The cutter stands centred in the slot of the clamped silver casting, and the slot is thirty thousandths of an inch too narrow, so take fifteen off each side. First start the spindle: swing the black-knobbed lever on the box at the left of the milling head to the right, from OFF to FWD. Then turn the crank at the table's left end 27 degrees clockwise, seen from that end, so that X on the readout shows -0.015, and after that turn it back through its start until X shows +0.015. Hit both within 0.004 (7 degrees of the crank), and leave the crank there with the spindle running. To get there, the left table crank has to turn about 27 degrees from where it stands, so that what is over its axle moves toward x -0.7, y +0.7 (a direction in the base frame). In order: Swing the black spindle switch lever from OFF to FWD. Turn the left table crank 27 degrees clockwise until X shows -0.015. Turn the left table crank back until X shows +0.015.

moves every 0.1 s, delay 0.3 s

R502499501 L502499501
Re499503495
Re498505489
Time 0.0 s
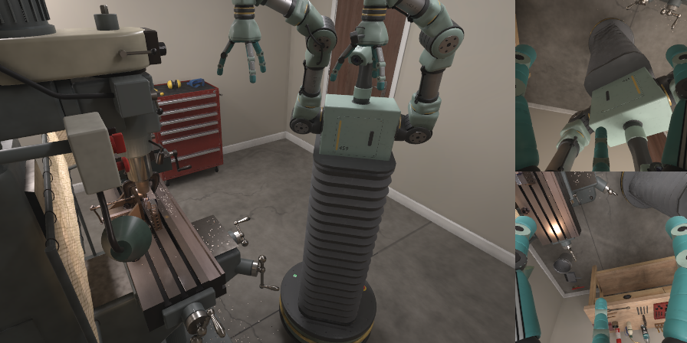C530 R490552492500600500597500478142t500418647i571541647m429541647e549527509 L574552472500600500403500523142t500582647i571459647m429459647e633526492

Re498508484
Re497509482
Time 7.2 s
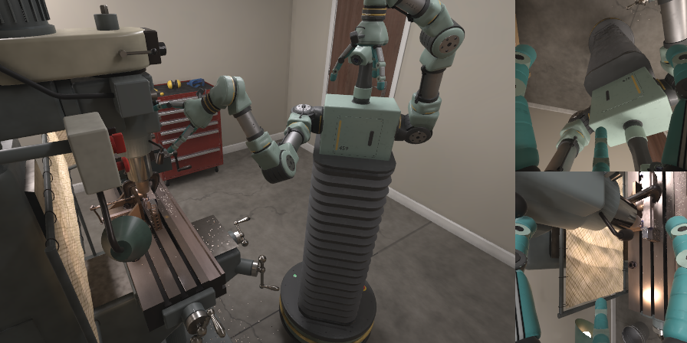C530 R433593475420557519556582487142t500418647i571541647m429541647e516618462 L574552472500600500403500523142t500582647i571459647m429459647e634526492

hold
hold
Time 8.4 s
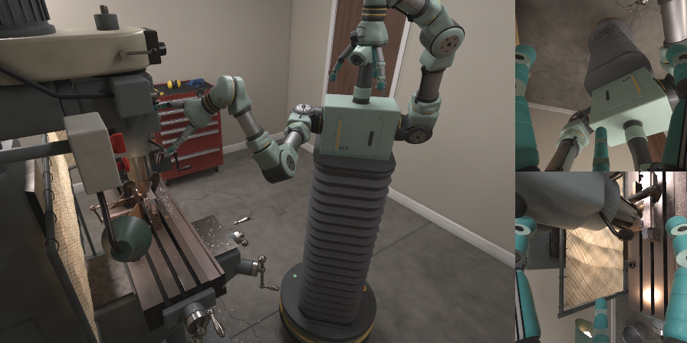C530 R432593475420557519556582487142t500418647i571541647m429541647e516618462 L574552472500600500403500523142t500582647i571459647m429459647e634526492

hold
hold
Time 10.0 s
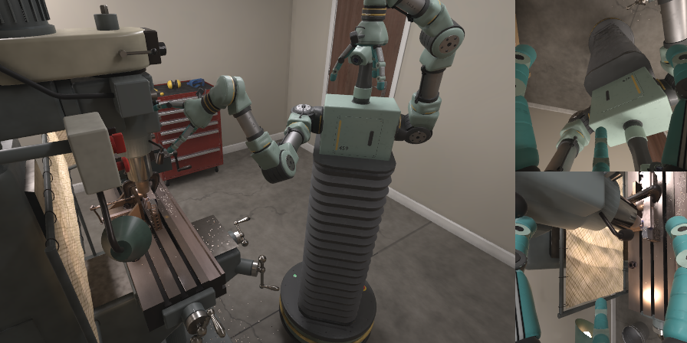C530 R432593475420557519556582487142t500418647i571541647m429541647e516618462 L574552472500600500403500523142t500582647i571459647m429459647e634526492

hold
hold
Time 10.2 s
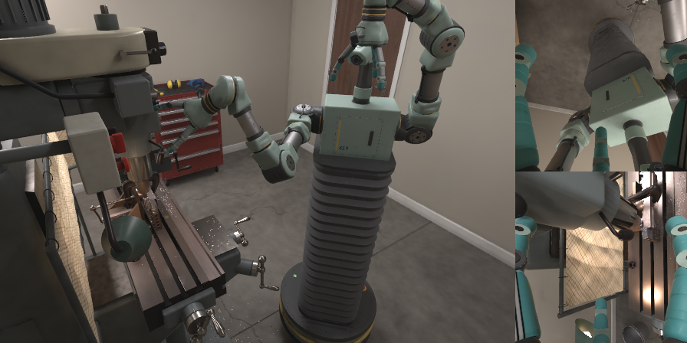C530 R432593475420557519556582487142t500418647i571541647m429541647e516618462 L574552472500600500403500523142t500582647i571459647m429459647e634526492

hold
hold
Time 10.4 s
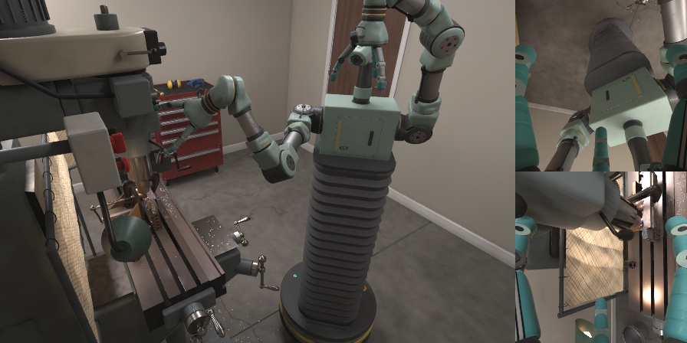C530 R432593475420557519556582487142t500418647i571541647m429541647e516618462 L574552472500600500403500523142t500582647i571459647m429459647e634526492

R514493498500499500500t500506500i494497500m506497500
R527489493500497500500t500512500i490494500m510494500
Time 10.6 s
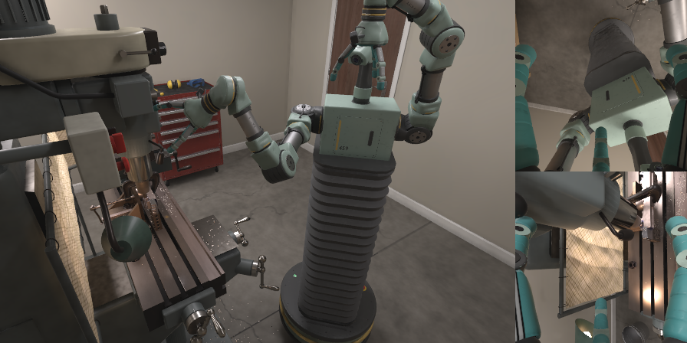C530 R432593475420557519556582487142t500418647i571541647m429541647e516618462 L574552472500600500403500523142t500582647i571459647m429459647e634526492

R544493484500492500500t500511500i490494500m510494500
R555504477500486500500t500509499i491495499m509495499e549510489
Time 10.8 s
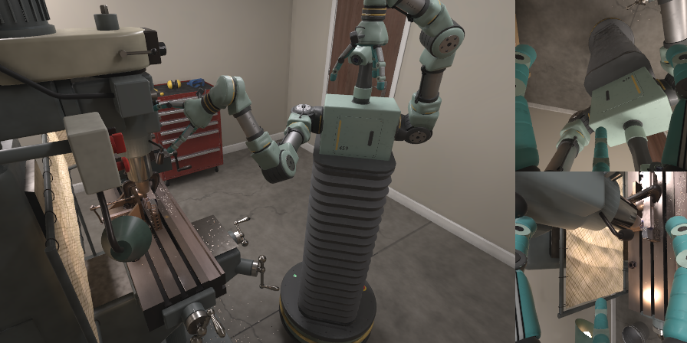C530 R433593475420557519556582487142t500418647i571541647m429541647e516618462 L574552472500600500403500523142t500582647i571459647m429459647e634526492

R557521471500481500500t500506500i491495500m509495500
R553536468500478500500t500505500i490494500m510495500
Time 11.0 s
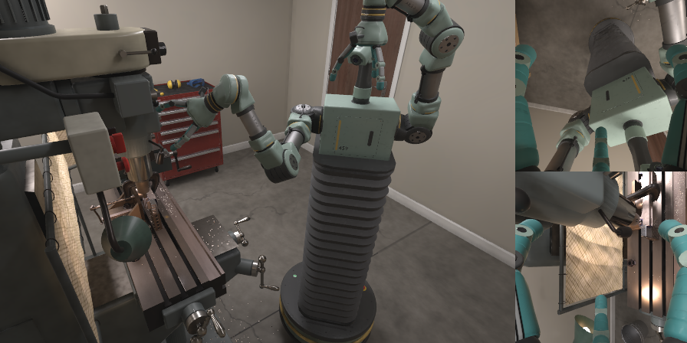C530 R436591474420557517556582488129t500427647i563536647m437536647e519617462 L574552472500600500403500523142t500582647i571459647m429459647e634526492

R545548467500477500500t500506500i490494500m510494500
R538555467500477500500t500507500i490494500m510494500e536556509
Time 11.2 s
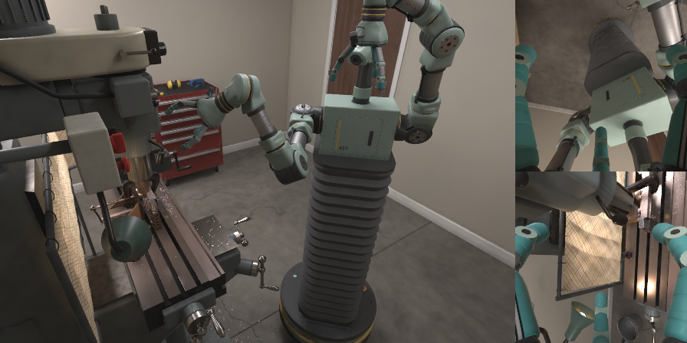C530 R445592470419557511557582492118t500432647i557533647m443533647e526617460 L574552472500600500403500523142t500582647i571459647m429459647e634526492

R532559466500477499500t500508500i490494500m510494500e524563515
R528561465500477499500t500508500i490494500m510494500e513567521
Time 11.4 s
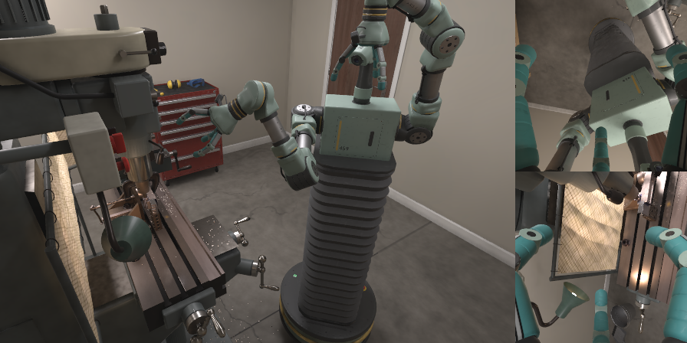C530 R453598464418557502557582499107t500436647i551530647m448530647e534622459 L575552472500600500403500522142t500582647i571459647m429459647e634526492

R526561464500478499500t500508500i496498500m504498500e501571528
R524562463500479500500t500509500i496498500m504497500e495571534
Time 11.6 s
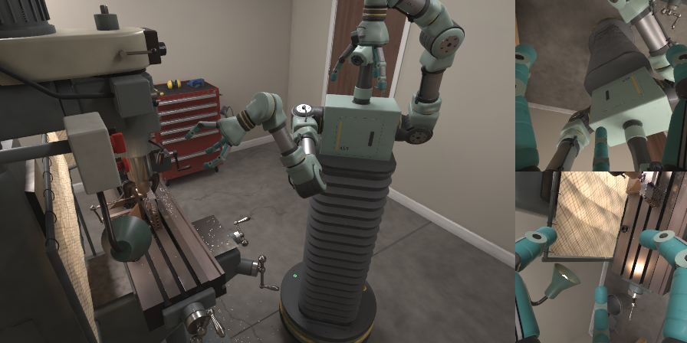C530 R458606459418557492557582506094t500440647i546526647m454526647e541630459 L575552472500600500403500523142t500582647i571459647m429459647e633526492

R522562463500480500500t500509500i497498500m503498500e492569538
R520563462500481500500t500502500i495497499m505497499
